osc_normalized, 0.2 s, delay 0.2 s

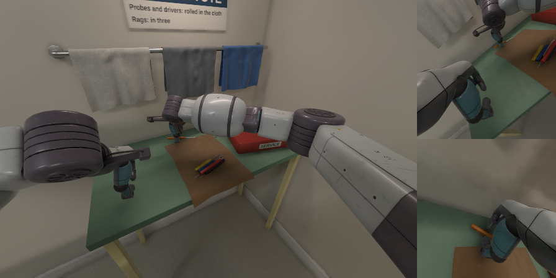R 955 -73 8, 10 -2 -99, 97 -20 10, 11, tips 24 36 134, 26 81 136, 8 54 93. L 617 97 86, 1 0 -100, -100 -2 -1, 10, tips 24 -36 134, 26 -80 136, 9 -54 92. Base. Head -17 33. Camera 266 -26 438, 80 -25 -54, -29 -96 0

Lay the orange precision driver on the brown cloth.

[0.000, 0.000, -0.011, 0.000, 0.000, 0.000, 0.81, 0.000, 0.000, 0.000, 0.000, 0.000, 0.000, 0.000, 0.000, 0.000, 0.000, 0.000, 0.000, 0.000, 0.000, 0.000, 0.83, 0.000, 0.000, 0.000, 0.000, 0.000, 0.000, 0.000, 0.000, 0.000, 0.000, 0.000, 0.000, 0.000, 0.000]
